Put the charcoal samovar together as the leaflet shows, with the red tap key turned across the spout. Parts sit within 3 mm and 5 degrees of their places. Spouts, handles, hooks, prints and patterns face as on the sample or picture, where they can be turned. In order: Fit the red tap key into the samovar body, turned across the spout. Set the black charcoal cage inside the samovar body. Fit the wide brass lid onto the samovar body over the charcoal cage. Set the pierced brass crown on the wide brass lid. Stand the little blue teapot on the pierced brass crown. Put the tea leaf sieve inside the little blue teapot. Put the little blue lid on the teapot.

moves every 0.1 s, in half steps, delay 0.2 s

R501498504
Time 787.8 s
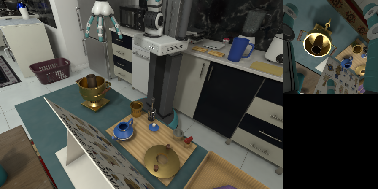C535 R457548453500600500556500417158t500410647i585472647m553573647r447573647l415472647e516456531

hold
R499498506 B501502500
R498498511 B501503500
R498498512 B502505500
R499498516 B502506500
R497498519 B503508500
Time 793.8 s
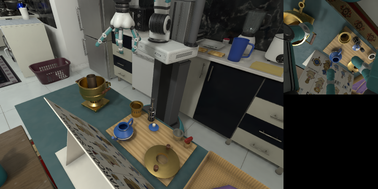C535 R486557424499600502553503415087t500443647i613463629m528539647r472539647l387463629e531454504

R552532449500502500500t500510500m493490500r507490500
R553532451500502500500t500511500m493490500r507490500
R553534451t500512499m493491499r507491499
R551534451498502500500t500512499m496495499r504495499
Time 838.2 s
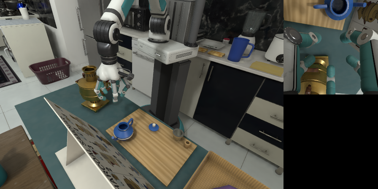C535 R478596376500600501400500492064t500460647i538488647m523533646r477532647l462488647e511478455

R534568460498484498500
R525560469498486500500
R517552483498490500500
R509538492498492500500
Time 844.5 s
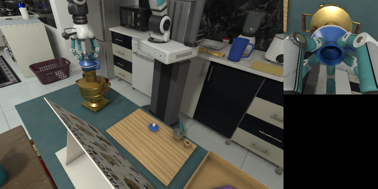C535 R438569425501600500477500597045t500470646i529491646m518525646r482525646l471491646e507462486

R501498504t500507497i490504496m494490496r505491496l510504496
Rt500501500i499500500m500499500r500499500l501500500
Rt500499500i501500500m500501500r500501500l499500500
hold
Rt500499500m500500499r500500499
Ri501500500m501500500r499500500l499500500
Rt500496500i503499500m502502500r498503500l497499500
Rt500497500i504499500m502503500r498503500l496499500
Ri502499500m502502500l498499500
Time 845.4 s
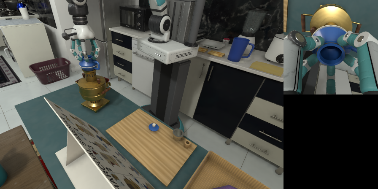C535 R438569425501600500477500597051t500467646i532490647m520527646r481528646l468490647e507462487

Rt500499500i502499500m501501500r499501500l498499500
R501492504t500497500i503499500m502502500r498502500l497499500
R501482504t500495500i504499500m502503500r498502500l496499500
R506468499r498502500
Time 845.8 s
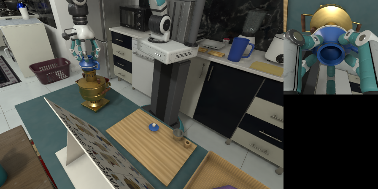C535 R438568425501600500477500597057t500464646i535488647m522529646r479530646l465489647e507462487

R515454493500494500500
R538454484500488500500i501500500
R566468469500484500500i499500500
R584486456500482500500i499500500
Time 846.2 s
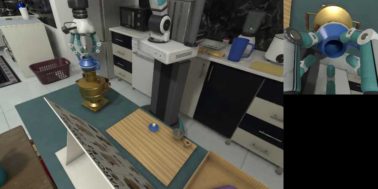C535 R442560423500600500473500596064t500460646i538488647m523532646r477532646l462488647e511460489

R591502450500480500500
R593512450498480500500l501500500
R593520452498480498500
R594524454500480498500
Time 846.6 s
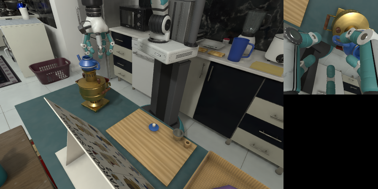C535 R461560412500600500459500591064t500460646i537488647m523532646r477532646l462488647e517459488

R591528452500480498500
R591532452500480498500
R591536452498480500500
R589538453498480500500
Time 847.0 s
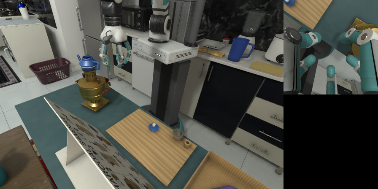C535 R482566400500600501446500584064t500460646i537488647m523532646r477532646l463488647e521460483

R588538455498480498500
R586540455500480498500
R586544455500478498500
R586548455498478498500
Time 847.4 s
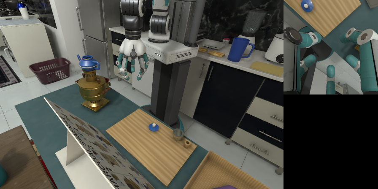C535 R501575390500600501434500575064t500460646i537488647m523532646r477532646l463488647e524462475

R584548456498480500500
R584550458498480500500
R582554456498480498500
R580558458500480498500
